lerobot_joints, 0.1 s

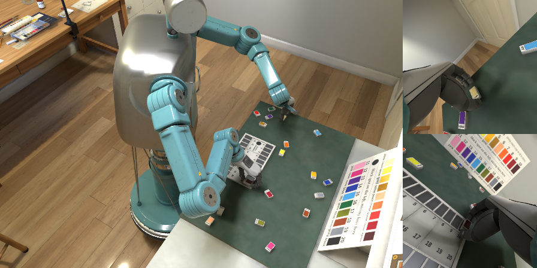R joints 41 58 -75 137 9 -98 106, 358 -258 34, 0 0 -100, 86 -52 0, 28, tips 15 26 124, 21 69 125, 4 69 125. L joints 81 8 -101 73 48 -95 129, 548 98 32, 0 -1 -100, -55 -83 1, 43, tips 15 -18 124, 21 -76 125, 4 -76 125. Torso joints 296. Base. Camera 183 -962 1102, -1 66 -75, 100 2 1
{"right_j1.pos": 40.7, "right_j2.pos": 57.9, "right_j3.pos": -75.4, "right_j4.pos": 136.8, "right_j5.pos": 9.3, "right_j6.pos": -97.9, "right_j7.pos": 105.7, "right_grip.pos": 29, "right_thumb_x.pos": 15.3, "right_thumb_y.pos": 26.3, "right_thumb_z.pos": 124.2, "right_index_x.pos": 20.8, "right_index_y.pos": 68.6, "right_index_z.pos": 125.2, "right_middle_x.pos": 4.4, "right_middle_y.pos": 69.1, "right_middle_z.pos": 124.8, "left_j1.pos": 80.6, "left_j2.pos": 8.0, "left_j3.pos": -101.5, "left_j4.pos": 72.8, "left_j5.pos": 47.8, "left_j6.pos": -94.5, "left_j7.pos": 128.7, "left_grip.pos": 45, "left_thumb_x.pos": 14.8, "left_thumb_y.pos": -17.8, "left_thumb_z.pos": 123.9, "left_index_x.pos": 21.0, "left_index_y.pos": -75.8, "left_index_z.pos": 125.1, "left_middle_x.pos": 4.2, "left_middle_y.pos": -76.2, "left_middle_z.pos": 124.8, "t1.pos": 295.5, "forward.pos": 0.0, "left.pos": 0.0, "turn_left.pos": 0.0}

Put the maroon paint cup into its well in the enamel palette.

{"right_j1.pos": 40.5, "right_j2.pos": 57.8, "right_j3.pos": -75.5, "right_j4.pos": 136.5, "right_j5.pos": 9.1, "right_j6.pos": -97.6, "right_j7.pos": 105.7, "right_grip.pos": 30, "right_thumb_x.pos": 15.3, "right_thumb_y.pos": 25.5, "right_thumb_z.pos": 124.2, "right_index_x.pos": 20.8, "right_index_y.pos": 70.1, "right_index_z.pos": 125.2, "right_middle_x.pos": 4.4, "right_middle_y.pos": 70.6, "right_middle_z.pos": 124.8, "left_j1.pos": 80.0, "left_j2.pos": 7.7, "left_j3.pos": -101.7, "left_j4.pos": 72.0, "left_j5.pos": 47.3, "left_j6.pos": -94.0, "left_j7.pos": 128.8, "left_grip.pos": 39, "left_thumb_x.pos": 14.8, "left_thumb_y.pos": -21.3, "left_thumb_z.pos": 123.9, "left_index_x.pos": 21.0, "left_index_y.pos": -72.3, "left_index_z.pos": 125.1, "left_middle_x.pos": 4.2, "left_middle_y.pos": -72.8, "left_middle_z.pos": 124.8, "t1.pos": 295.5, "forward.pos": -0.1, "left.pos": 0.1, "turn_left.pos": 0.0}
